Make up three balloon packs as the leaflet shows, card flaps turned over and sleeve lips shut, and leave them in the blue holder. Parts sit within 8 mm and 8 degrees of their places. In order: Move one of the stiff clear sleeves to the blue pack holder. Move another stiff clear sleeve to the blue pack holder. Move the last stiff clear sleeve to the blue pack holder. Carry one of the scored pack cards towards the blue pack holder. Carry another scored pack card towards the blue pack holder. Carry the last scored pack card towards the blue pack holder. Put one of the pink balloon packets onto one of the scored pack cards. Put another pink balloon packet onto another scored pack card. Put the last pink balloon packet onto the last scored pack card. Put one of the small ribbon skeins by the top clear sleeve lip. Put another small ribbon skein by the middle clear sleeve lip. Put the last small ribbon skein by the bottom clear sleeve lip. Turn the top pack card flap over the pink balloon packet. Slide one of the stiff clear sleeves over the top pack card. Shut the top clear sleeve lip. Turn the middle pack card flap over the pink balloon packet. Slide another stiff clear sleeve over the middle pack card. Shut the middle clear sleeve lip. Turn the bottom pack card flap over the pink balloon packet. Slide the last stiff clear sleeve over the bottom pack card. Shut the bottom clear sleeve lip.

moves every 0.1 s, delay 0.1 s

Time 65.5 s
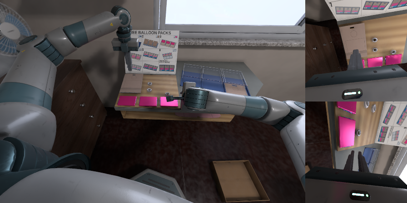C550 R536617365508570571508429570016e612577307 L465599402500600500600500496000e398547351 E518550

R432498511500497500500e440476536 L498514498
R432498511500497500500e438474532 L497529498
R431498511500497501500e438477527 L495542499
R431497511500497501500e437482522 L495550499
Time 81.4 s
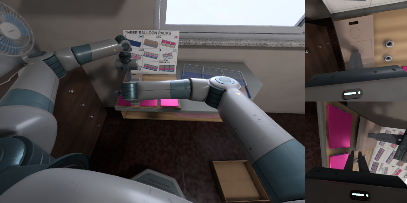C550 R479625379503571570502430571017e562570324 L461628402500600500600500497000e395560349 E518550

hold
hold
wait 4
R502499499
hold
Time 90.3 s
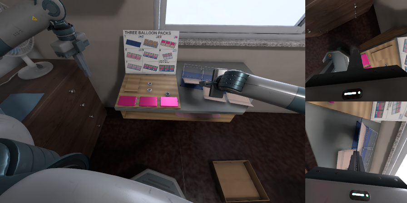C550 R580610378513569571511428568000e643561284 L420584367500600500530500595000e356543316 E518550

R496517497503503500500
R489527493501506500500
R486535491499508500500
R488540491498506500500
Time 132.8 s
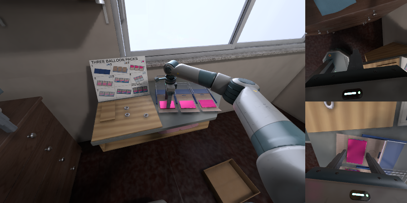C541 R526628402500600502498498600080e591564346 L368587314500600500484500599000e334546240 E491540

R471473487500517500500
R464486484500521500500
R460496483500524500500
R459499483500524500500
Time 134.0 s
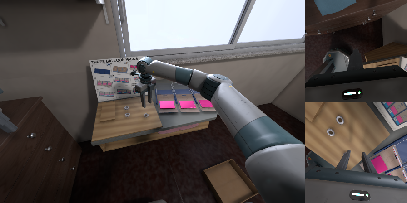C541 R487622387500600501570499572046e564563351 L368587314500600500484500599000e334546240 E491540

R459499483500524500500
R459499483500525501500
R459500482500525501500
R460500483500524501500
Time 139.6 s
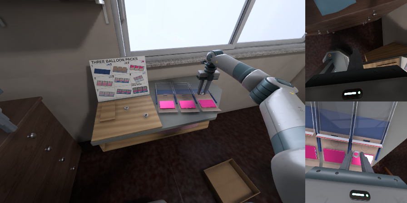C541 R594623420499600500600501505033e612560337 L368586314500600500484500599000e334546240 E491540

R522530511501501499500
R508525506
R502515502
hold
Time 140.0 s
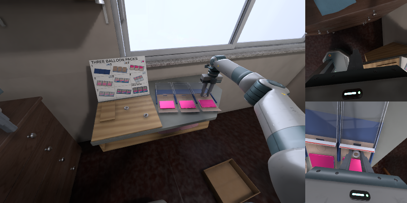C541 R600631423500600500600500504033e609563338 L368586314500600500484500599000e334546240 E491540

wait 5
R500499499
hold
R499503500
R499506500
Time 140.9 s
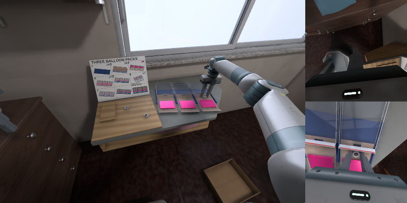C541 R600632423500600500600500504033e609563338 L368586314500600500484500599000e334546240 E491540

R499507500
hold
R500501499
R500500499500500500510
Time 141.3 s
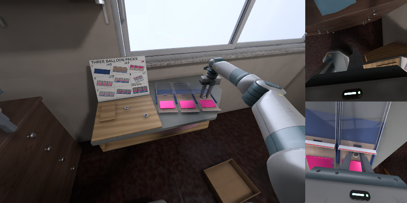C541 R600634424500600500600500504033e608564338 L368586314500600500484500599000e334546240 E491540

R500500499500500500507
R500497499
R500486497
R499474494
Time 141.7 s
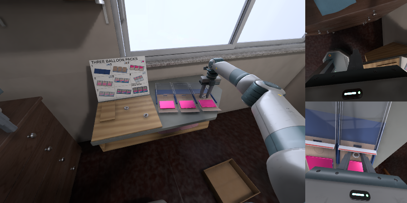C541 R600634424500600500600500504040e608564338 L368586314500600500484500599000e334546240 E491540

R488465490
R473464486500499501506
R455473485499498500500
R442485484499497500500
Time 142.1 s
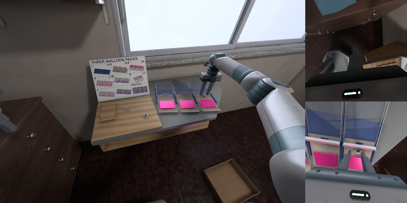C541 R594623421500600501600500504040e612560337 L368586314500600500484500599000e334546240 E491540

R434495485499497500500
R431499484500497501500
R431500484500497501500
R431500484500497501500
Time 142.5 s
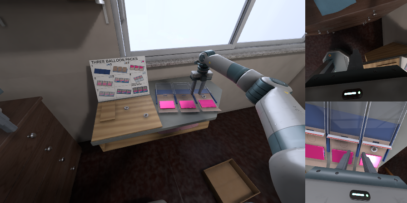C541 R576621417500600500600500507046e609560338 L368587314500600500484500599000e334546240 E491540

R430499485499497501500
R431499485499497500500
R430499485499497500500
R431499485500497500500
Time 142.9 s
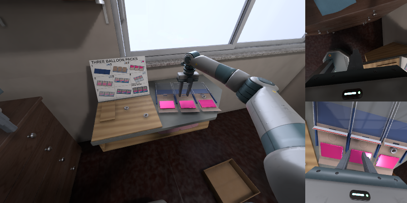C541 R552621412500600500599500511046e601562342 L368586314500600500484500599000e334546240 E491540

R431499485500497501500
R431499485500497501500
R431500484500497501500
R431500484500497500500
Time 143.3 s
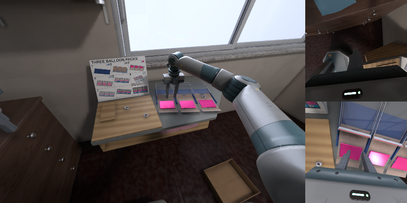C541 R529621407500600500599500514046e589563347 L368587314500600500484500599000e334546240 E491540

R431499485500497500500
R432499485500497501500
R432499485500497501500
R432500485500497501500
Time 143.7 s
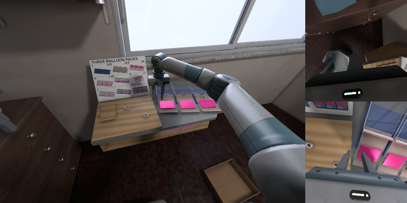C541 R503622402500600499598500518046e568563350 L368587314500600500484500599000e334546240 E491540

R431499485500497500500
R431499485500497500500
R431499485500497500500
R432500485501497501500
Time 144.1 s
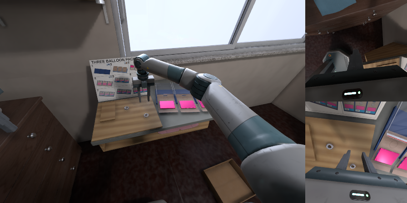C541 R480622397500600499598500522046e548562350 L368587314500600500484500599000e335546240 E491540

R435503485501497501500
R441507486501497501500
R458514490
R476519494
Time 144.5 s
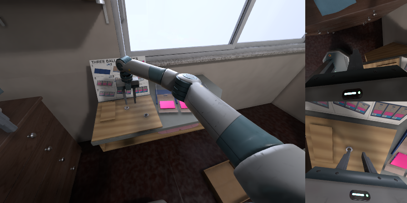C541 R460623393500600499597500524046e532561348 L368587314500600500484500599000e335546240 E491540

R492516497
hold
hold
R501499499
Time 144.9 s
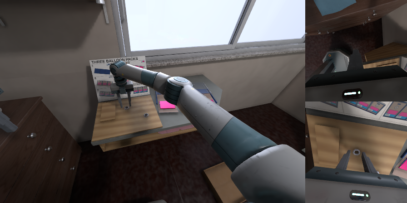C541 R454628392500600499597500525046e526563346 L368586314500600500484500599000e335546240 E491540

hold
hold
hold
R501505499
R502511499
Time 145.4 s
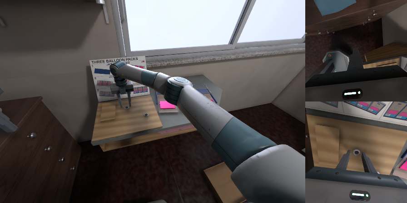C541 R454628392500600499597501525046e526563346 L368587314500600500484500599000e335546240 E491540

R502515499
R502513499
hold
R502503499
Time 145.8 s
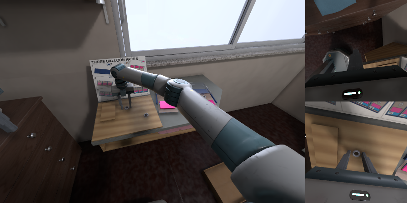C541 R454633392500600499597501525046e526566345 L368587314500600500484500599000e335546240 E491540

hold
R501500499500500499481
hold
hold
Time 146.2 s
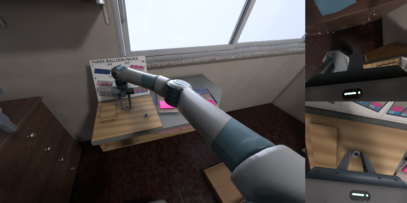C541 R454634392500600499597500525033e526566345 L368586314500600500484500599000e335546240 E491540

hold
R502497499501500501492
R502486499
R505474500
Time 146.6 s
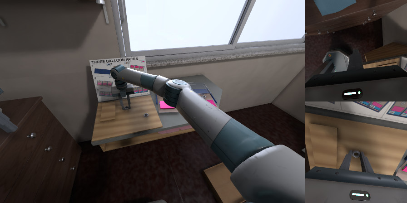C541 R454634392500600500597500525033e526566345 L368587314500600500484500599000e335546240 E491540

R518465503500500500500
R535466507499501500500
R553476512499503500500
R564487515499504500500
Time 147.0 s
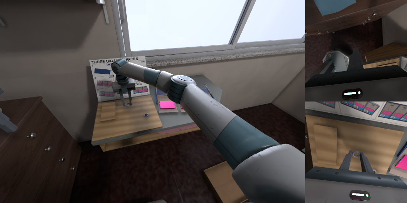C541 R461623393500600500597500525033e536561349 L368587314500600500484500599000e335546240 E491540

R569494516e556506507
R570497516500503500500e554506506
R570498516500504500500
R571499516500504499500
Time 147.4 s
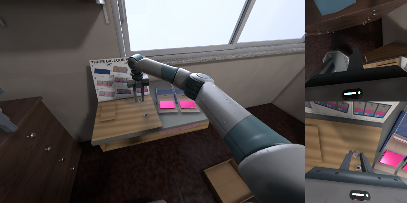C541 R483621399500600500598500521033e556562351 L368587314500600500484500599000e335546240 E491540

R571499516499504500500
R571499516499503500500
R570498516500504500500
R571498516500504500500
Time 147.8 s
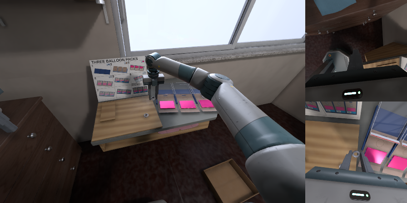C541 R504621404500600500599500517033e569562350 L368587314500600500484500599000e334546240 E491540

R571498517500504499500
R571498517500503499500
R570499517500503499500
R570499516500504500500
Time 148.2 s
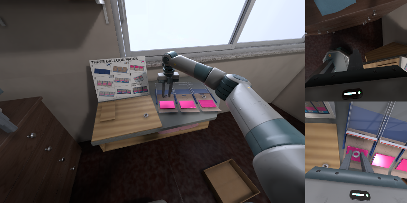C541 R530621411500600500599500512033e587562347 L368587314500600500484500599000e334546240 E491540

R570499516500504500500
R569500516501504500500
R562509516
R551520515501503499500
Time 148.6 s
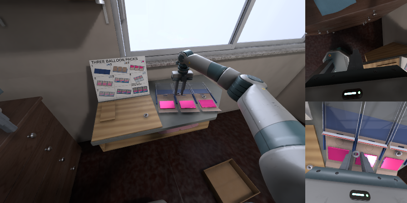C541 R550621416500600499600500509033e595561344 L368587314500600500484500599000e334546240 E491540

R532528512
R516529508
R505519504
hold
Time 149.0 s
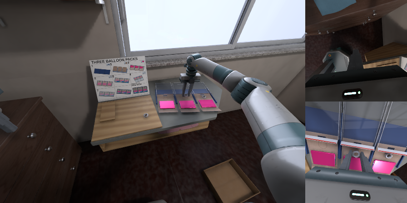C541 R563630421500600500600500506033e598564343 L368587314500600500484500599000e334546240 E491540

hold
R501500499500500501500
hold
hold
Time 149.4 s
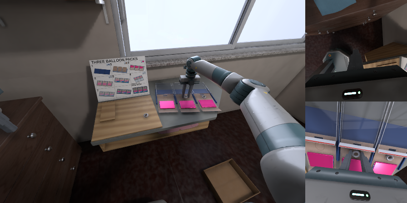C541 R563631421501600500600499506033e598565343 L368587314500600500484500599000e334546240 E491540

R500499499
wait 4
R500499499
hold
hold
R499502501
R499505502
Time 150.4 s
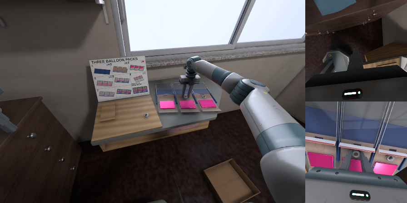C541 R563631421500600500600500506033e598565343 L368587314500600500484500599000e334546240 E491540

R499506502
R500505501
hold
R500500499500500500510
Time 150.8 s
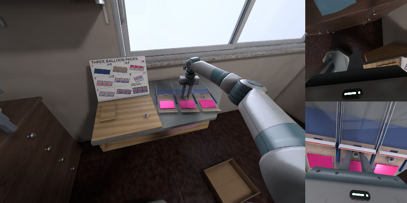C541 R562633422500600500600500506033e596566343 L368587314500600500484500599000e334546240 E491540

R500499499500500500507
hold
hold
R501497498
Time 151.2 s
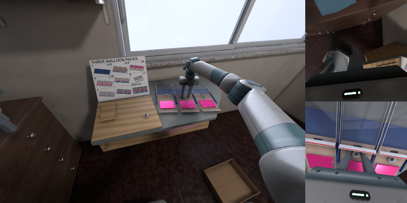C541 R562633422500600500600500506040e596566344 L368587314500600500484500599000e334546240 E491540

R501487496
R500476492
R491466485500498500500
R479464478500496500506
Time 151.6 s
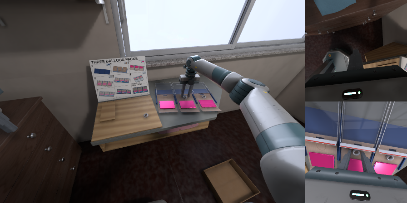C541 R562629421500600500600500506040e597564343 L368587313500600500484500599000e334546240 E491540

R464474471500493500500
R452486467500492500500
R445496464500491500500
R442500464499490500500
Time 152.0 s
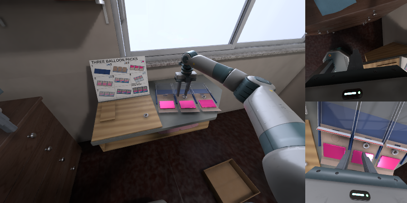C541 R547621410501600501599499515046e600562343 L368587314500600500484500599000e334546240 E491540

R442500463499490501500
R442500463499489501500
R442500463499490501500
R441501464499490500500
